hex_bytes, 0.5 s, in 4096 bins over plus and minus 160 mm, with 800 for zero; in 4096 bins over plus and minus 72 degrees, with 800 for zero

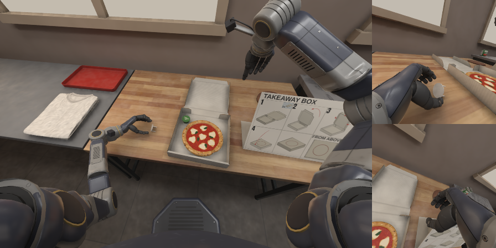R 240 303 466, 0 100 0, 51 0 86, 36, tips 15 22 124, 21 72 126, 4 72 125, -13 73 121, -28 75 109. L -215 607 424, 83 56 8, -16 36 -92, 54, tips 15 -12 125, 21 -81 126, 4 -81 126, -12 -82 122, -28 -84 109. Base. Head 0 54. Camera 647, 0 81 59, 100 0 0

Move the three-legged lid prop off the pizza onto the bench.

7FE803802800800800A078008008008008008008008008008008008008008008007EB8148F580E7FE7F86EE800800800800800800800800800800800800800800800800800800800800
